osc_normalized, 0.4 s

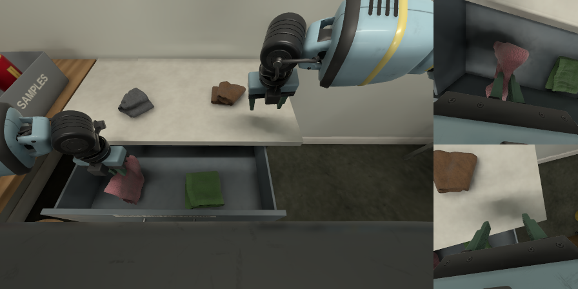R 561 -147 894, 25 -13 -96, -4 -99 13, 69. L 402 308 762, 0 4 -100, 0 -100 -4, 12. Base. Head 0 58. Camera 199 0 1249, 53 0 -85, 0 -100 0

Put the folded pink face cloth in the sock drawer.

[0.000, 0.000, 0.000, 0.000, 0.000, 0.000, -0.26, 0.004, -0.180, -0.177, 0.163, -0.008, 0.000, 0.88, 0.000, 0.000, 0.000, 0.000, 0.000]
